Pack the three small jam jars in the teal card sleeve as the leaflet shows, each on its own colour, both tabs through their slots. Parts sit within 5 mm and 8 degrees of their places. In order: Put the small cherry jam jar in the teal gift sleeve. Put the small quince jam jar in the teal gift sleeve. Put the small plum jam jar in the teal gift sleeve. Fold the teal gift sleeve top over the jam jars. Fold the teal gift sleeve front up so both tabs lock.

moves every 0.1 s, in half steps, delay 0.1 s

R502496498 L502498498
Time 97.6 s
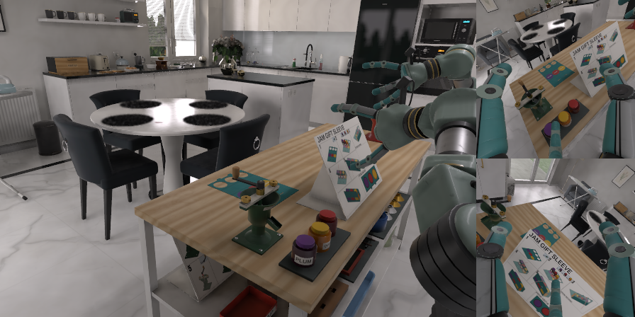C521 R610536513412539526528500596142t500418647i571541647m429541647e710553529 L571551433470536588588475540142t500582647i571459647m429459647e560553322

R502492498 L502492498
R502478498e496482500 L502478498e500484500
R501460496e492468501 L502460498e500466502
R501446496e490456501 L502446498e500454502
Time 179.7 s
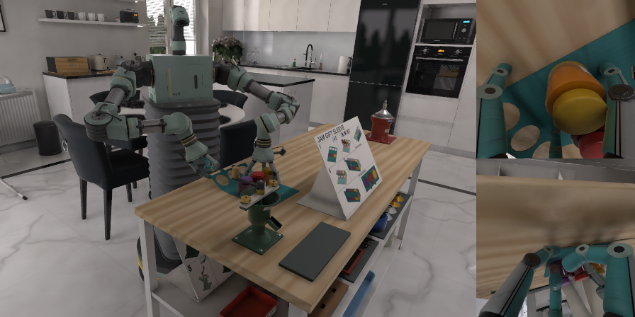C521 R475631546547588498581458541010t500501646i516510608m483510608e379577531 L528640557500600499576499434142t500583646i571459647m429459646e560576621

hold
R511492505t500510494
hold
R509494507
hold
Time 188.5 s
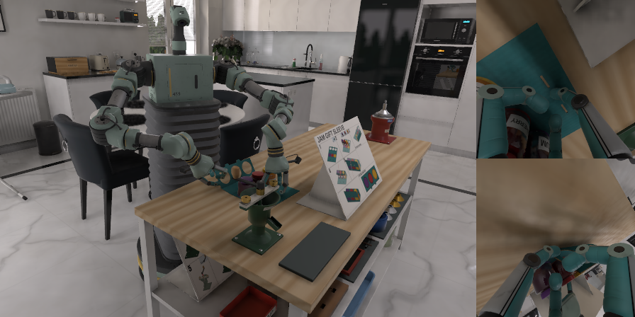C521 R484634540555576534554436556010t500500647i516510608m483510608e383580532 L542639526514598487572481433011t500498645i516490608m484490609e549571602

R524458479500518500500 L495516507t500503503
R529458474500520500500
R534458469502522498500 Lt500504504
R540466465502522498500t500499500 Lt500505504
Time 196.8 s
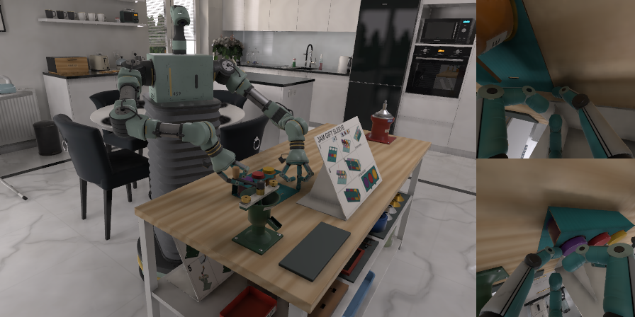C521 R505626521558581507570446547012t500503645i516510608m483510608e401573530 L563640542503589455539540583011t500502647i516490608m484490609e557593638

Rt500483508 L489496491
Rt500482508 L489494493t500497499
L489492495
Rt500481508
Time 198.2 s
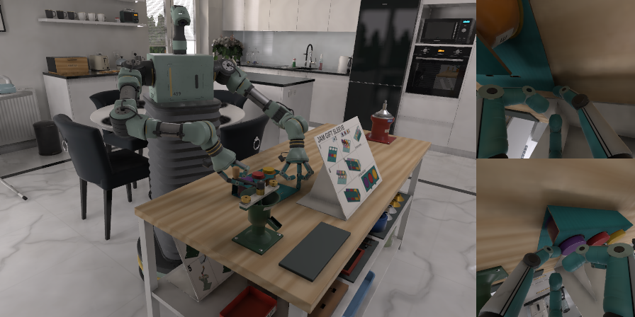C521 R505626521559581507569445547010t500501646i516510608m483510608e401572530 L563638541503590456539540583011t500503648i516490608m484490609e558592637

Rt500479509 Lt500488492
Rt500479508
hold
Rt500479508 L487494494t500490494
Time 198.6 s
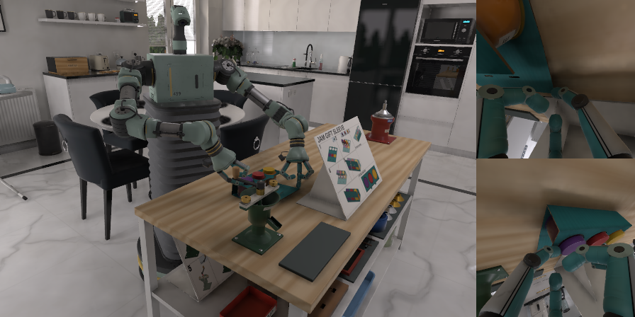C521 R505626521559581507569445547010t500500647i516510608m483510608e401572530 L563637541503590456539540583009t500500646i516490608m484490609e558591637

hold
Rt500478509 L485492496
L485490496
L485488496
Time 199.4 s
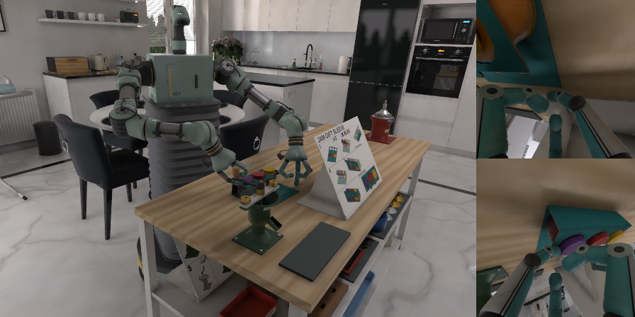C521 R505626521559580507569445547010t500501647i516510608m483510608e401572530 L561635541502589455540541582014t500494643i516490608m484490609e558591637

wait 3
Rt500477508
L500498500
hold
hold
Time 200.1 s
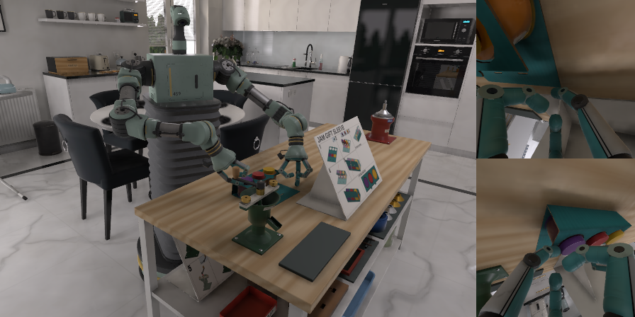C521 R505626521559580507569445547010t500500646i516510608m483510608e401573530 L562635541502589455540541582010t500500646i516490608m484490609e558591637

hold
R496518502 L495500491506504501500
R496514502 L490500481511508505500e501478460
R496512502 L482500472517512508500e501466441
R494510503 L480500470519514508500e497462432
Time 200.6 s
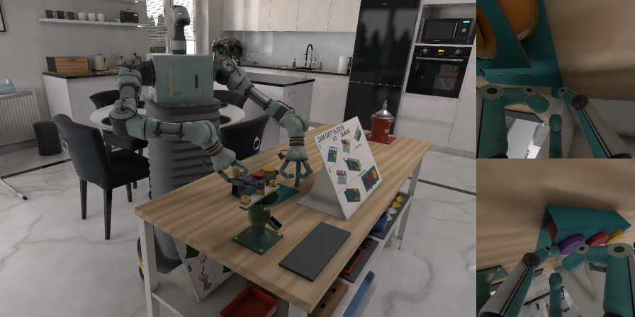C521 R505625521559580507569445547010t500499647i516510608m483510608e401572530 L561636539499591459541538583010t500500646i516490608m484490609e558590634

Rt500480508 L480500468521516509500
L480500468519516510500
Rt500482507 L480506470517514510500
L481512476515512508500
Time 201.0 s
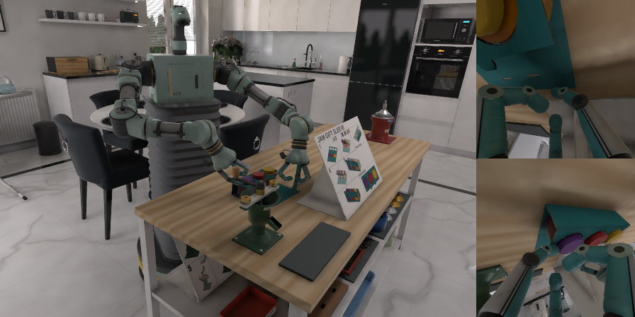C521 R505625521559581508569445547012t500497648i516510608m483510608e401572530 L557637533489595472548530583010t500500646i516490608m484490609e556582619

Rt500483506 L488522485509508505500
Rt500484506 L493524493504504501500
L498520500
Rt500485506
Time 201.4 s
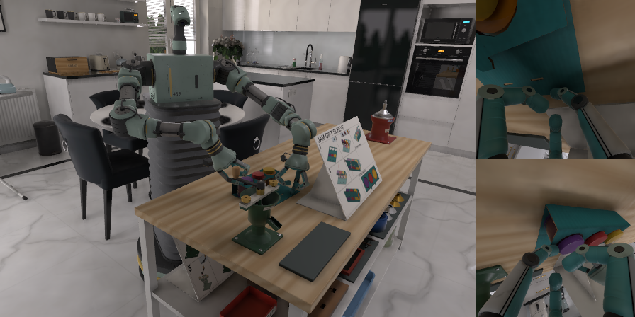C521 R505625521559581507569445547011t500498648i516510608m483510608e401572530 L556640531486596477550527582011t500497644i516490608m484490609e553582614

R494512501500498502500 L497506504500498500500t500503502
R494512501500496502500t500486506 L495504507500496500500t500504503
R494512499500494502500 L494504513500494500500t500505504
R494512499500492502500t500487506 L492504517500492500500t500506504
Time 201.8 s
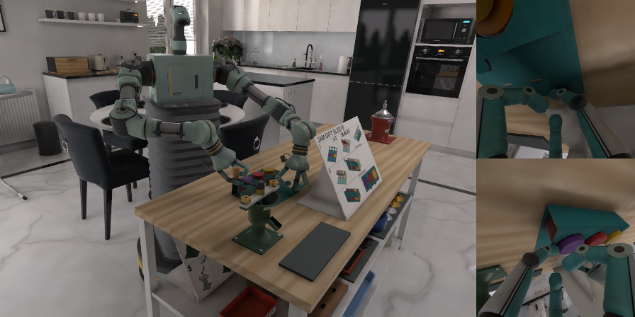C521 R505625521559581508568445548011t500498647i516510608m483510608e402572530 L555640531486596476549528582012t500496644i516490608m484490609e553582615

L492504517t500508505
Rt500486506 L495504511502496500500t500509505
Lt500510506
L499504504502498500500t500511506
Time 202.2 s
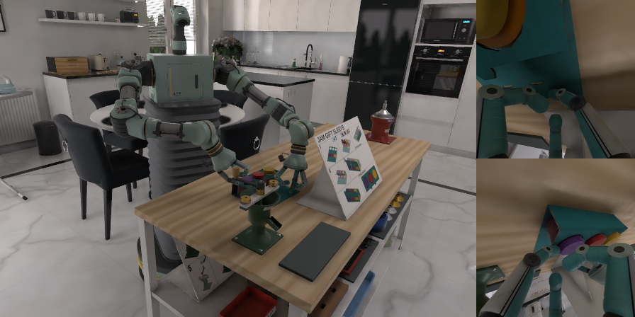C521 R505625521558581510567445550010t500500647i516510608m483510608e402572530 L555640533487596476547528584013t500495644i516490608m484490609e554583618

Lt500512506
Lt500512506
L500504504t500513506
Rt500486505 L502496498502498498500t500513507
L507490489501498496500t500514507
L515490476501496492500t500513506
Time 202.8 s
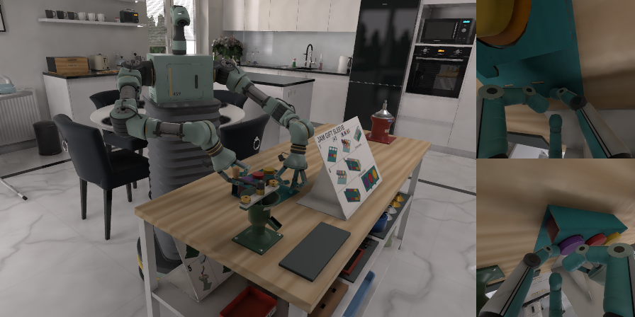C521 R505625521558581510567445550010t500499647i516510608m483510608e402572530 L555639532487596476546528584010t500499647i516490608m484490609e554582617

Rt500487506 L520498467501496490500
R494508501 L515510472e483486464
L508520485501498494500t500505502e487494477
Rt500488506 L502520500500496498500e495502493
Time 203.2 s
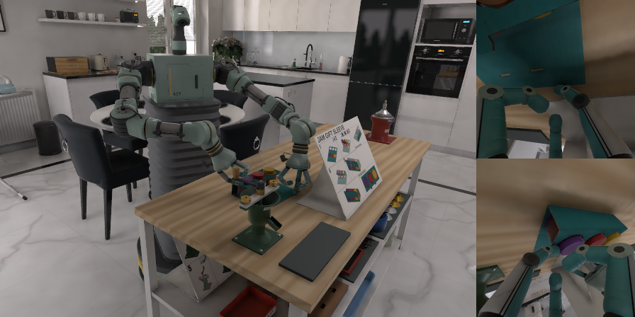C521 R505625521558581510567445550010t500499647i516510608m483510608e402572530 L558639527491597476546525585013t500505649i516490608m484490609e552579611

L497516508500494498500t500503502
L496514515500492500500
Rt500489505 L493512521500490500500t500505503
L491510525500488500500t500506503
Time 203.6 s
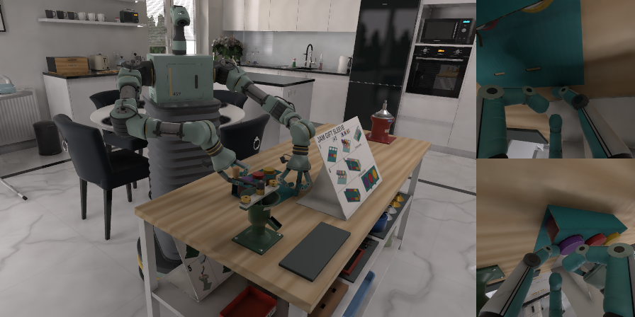C521 R505625521558581510567445550010t500499647i516510608m483510608e402572530 L558640528493597475544525586010t500500647i516490608m484490609e553580613

Rt500488505 L490508530502486500500
R496508502
L494506515t500509505
Lt500510505
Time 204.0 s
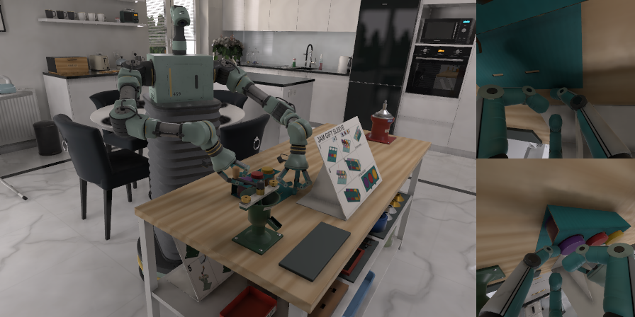C521 R505625521558581510567446550010t500500647i516510608m483510608e402572530 L558640531495597475537525589011t500498645i516490608m484490609e555582617

hold
Rt500488505 Lt500511505
L495506509
R498508502500496500500 L494506513502496500500t500512506
R498508502500492500500 L494506517502492500500
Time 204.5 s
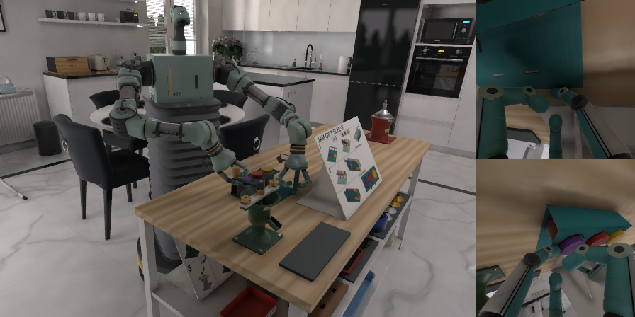C521 R505625521558581510567445551010t500500647i516510608m483510608e402572530 L557640532495597475537525590011t500498646i516490608m484490609e555582618

R498508502500488502500 L491506525502488500500t500512506
R498508500500486502500 L490506532500486500500
R498508500500484502500 L487508538502484502500t500512506
R498508500500482500500t500489505 L487508538502482502500t500512506
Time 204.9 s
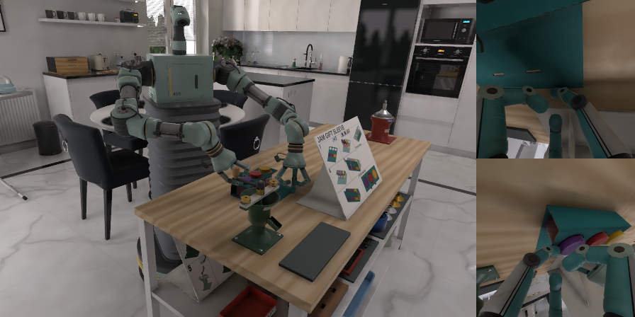C521 R505625521557581515563446556010t500500647i516510608m483510608e403571530 L556640536498596474529526592010t500499646i516490608m484490609e557583622

R498508500500482500500 L485508538502480502500t500513506
R498508498500482500500 L483508538502480500500
R500508498500482500500 L482508536502482500500
R500506500500482500500 L484508534502484502500t500513506
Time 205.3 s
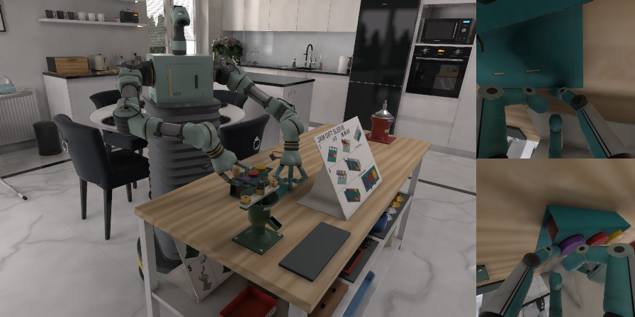C521 R505625521555581521556445562010t500500647i516510608m483510608e405571530 L555640541501596473519526595010t500499646i516490608m484490609e558585626

R500506500500486500500 L486508530502486502500
R498508500500488502500 L485508526502488502500t500514506
R498508500 L489508522
R498508502498494500500 L490508517504494501500
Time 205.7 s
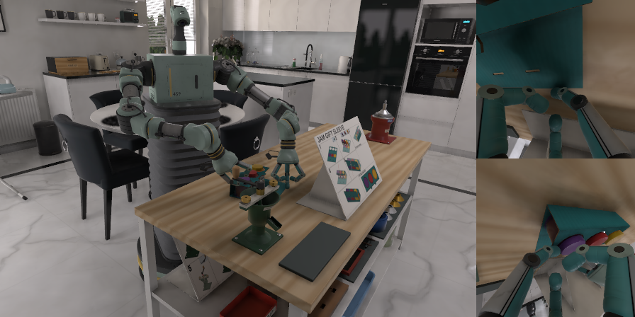C521 R505625521553581526551445567010t500500647i516510608m483510608e408570530 L553640545502596473511526596010t500499646i516490608m484490609e559586631

hold
L495506509
L501496508502504502500t500515507
L505486509502510504500
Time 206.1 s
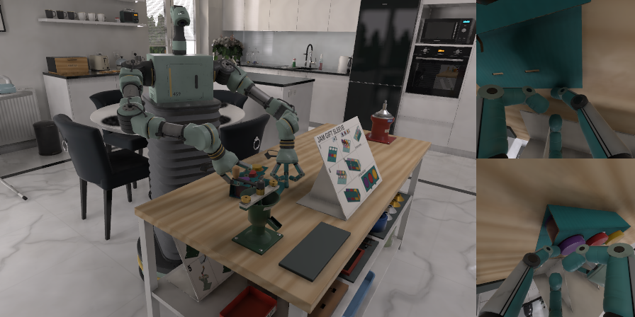C521 R505625521553581527549445568010t500500647i516510608m483510608e408570530 L553640546502597474510525596010t500500647i516490608m484490609e559586631

L510484515505518507500
L509490521505528511500
Rt500490504 L509496527504534514500t500507503
L508496529502538516500
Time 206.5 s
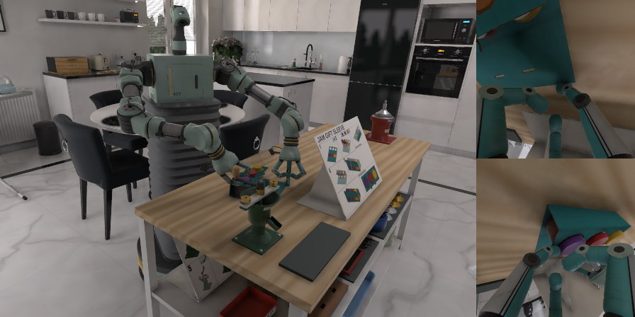C521 R505625521553581527550445568010t500500646i516510608m483510608e408570530 L554638549493597477523524594016t500510652i516490608m484490609e562583633

L506496530502538516500t500504501
R498506502t500489505 L506496530500538518500t500502500
L505496528500538518500t500500499
L507494527498538518500
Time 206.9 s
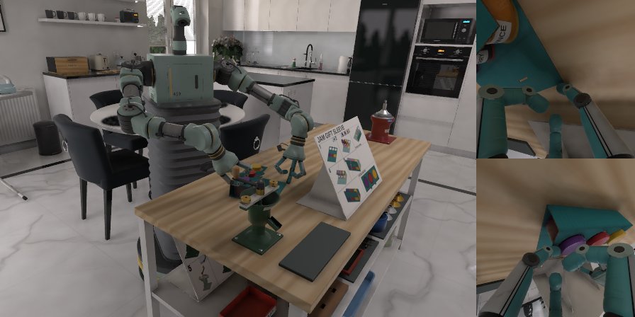C521 R505626521553581527550445568010t500500646i516510608m483510608e408570530 L555638554479596480540527588016t500510651i516490608m484490609e563581636

L507494527496538517500t500498499
L505496528494538517500t500492497
L505496526492536517500t500491496
Rt500490505 L507496523492532517500t500492497
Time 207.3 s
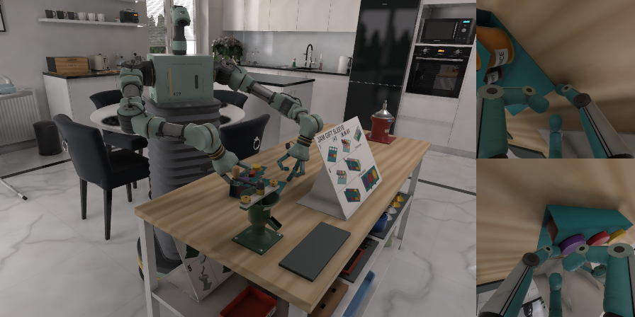C521 R505626521553581527550446568010t500500646i516510608m483510608e408570530 L556637559462592485558536573012t500504648i516490608m484490609e565579637

L506494519494524513500
L502496514495518511500
L499496508
hold
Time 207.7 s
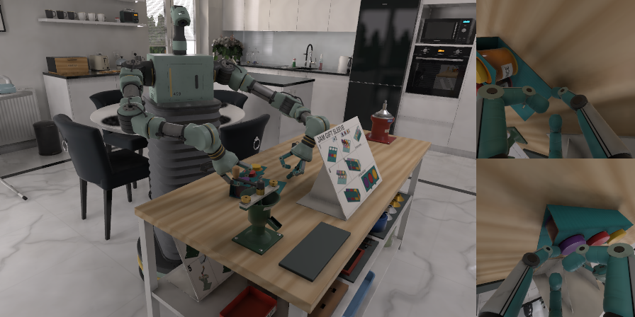C521 R505626521553581527550445568010t500500646i516510608m483510608e408570530 L557637562454588488564542564010t500500647i516490608m484490609e566578637

Rt500490506
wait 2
R498514502 L494506501
R498522502 L490514501
Rt500489505 L488520500500498500500
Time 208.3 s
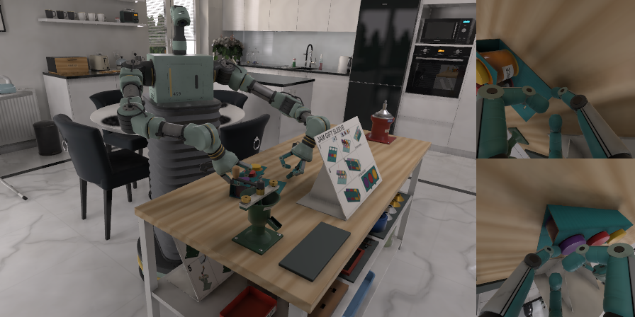C521 R505626521553581526550446568011t500501647i516510608m483510608e408570530 L557637562454588488564543564010t500500647i516490608m484490609e566578637

L490518499
L494512499
L496504499
Rt500485507 L493502491
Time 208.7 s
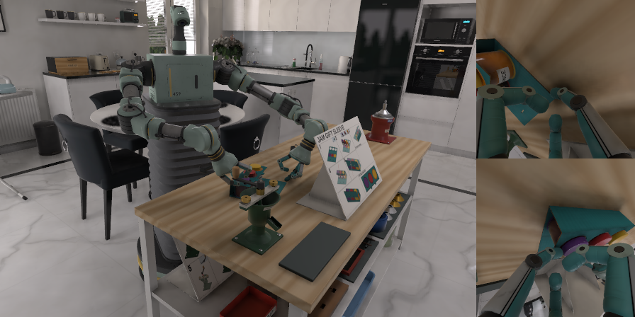C521 R505626520553581526549445568013t500505645i516510608m483510608e408570531 L556640562454588487563543564011t500498646i516490608m484490609e565580637

Rt500484507 L490502483t500503501
Rt500483507 L487500477
Rt500482508 L487500475t500504501
R499516506t500481509 Lt500504502
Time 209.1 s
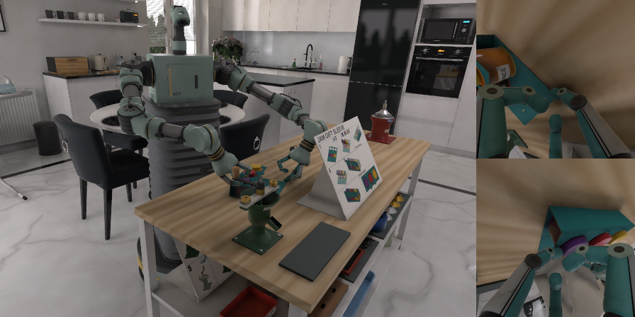C521 R505626520553581526549445568012t500504644i516510608m483510608e408570531 L554640560454588487563543564011t500498646i516490608m484490609e564580635

Rt500481509 L492502487
Rt500481508 L493500491
Rt500480508 L493496493
L493492493
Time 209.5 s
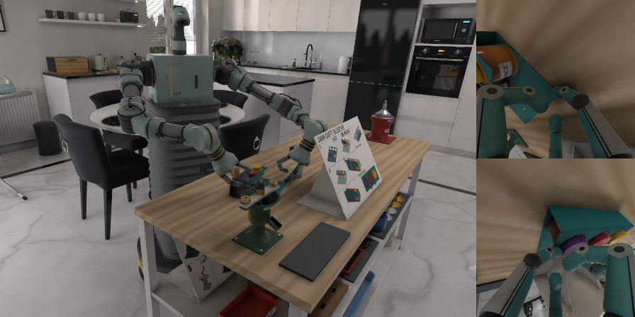C521 R505626520553581526549446568011t500502645i516510608m483510608e409570531 L554639559454588487563542565011t500502647i516490608m484490609e564580633

Rt500480509 L493490495t500498500
hold
Rt500479509 Lt500495498
R499518506500500502500 L496496497t500494497
